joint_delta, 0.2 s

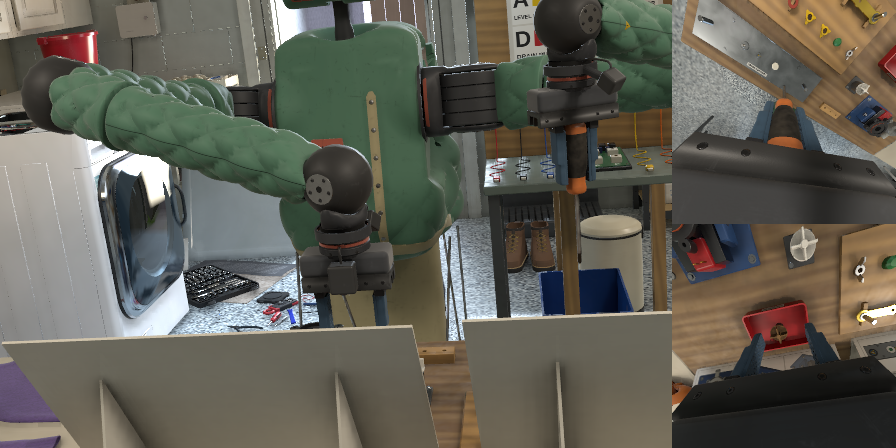R joints 107 16 -110 88 -73 75 69, 815 81 135, 0 0 -100, 4 100 0, 57. L joints 99 69 -79 120 102 -105 70, 624 380 282, 0 0 -100, 30 -95 0, 29. Torso joints 631. Camera 1869 259 584, -95 -17 -27, -14 98 -12

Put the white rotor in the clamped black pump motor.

R516489499547506489552500 L500499500499500499500471
